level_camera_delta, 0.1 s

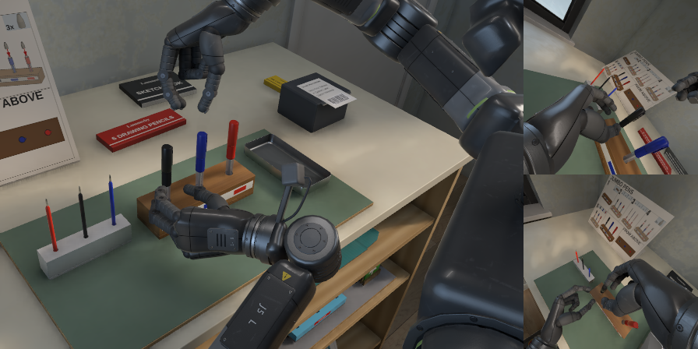R -58 342 608, 3 93 -38, -94 15 31, 22, tips 15 28 124, 24 65 125, 6 66 125, -10 40 66, -21 39 60. L -69 473 563, -50 20 84, 86 0 51, 25, tips 15 -27 124, 24 -67 125, 7 -67 125, -10 -40 66, -21 -39 60. Base. Camera 1376, 7 60 80, 99 -12 0

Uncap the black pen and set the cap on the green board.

R487494487512504498499t500500500i500500500m500500500r500500499l500500499 L500500500500500500501t500500500i500499500m500500500r500500500l500500500 B500500500
